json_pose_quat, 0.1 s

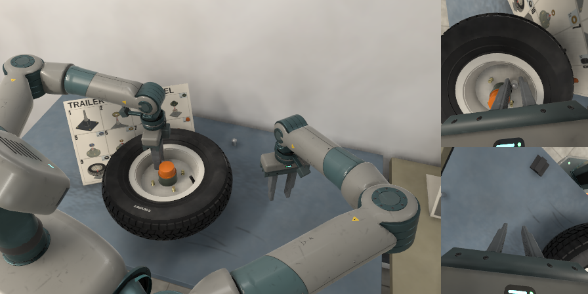R 635 -222 157, -1 0 -100, -67 75 0, 39. L 561 162 160, -1 1 -100, 91 43 -1, 25. Base. Camera -66 -404 1086, 61 33 -72, 49 -87 1
{"right": {"position": [0.635, -0.222, 0.157], "rotation": [0.003, 0.356, -0.934, -0.001], "gripper": 0.039}, "left": {"position": [0.561, 0.162, 0.160], "rotation": [0.006, -0.536, -0.844, 0.000], "gripper": 0.025}, "base": [0.000, 0.000, 0.000]}

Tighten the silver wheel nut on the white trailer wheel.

{"left": {"rotation": [0.002, -0.536, -0.844, -0.002], "gripper": 0.000}}
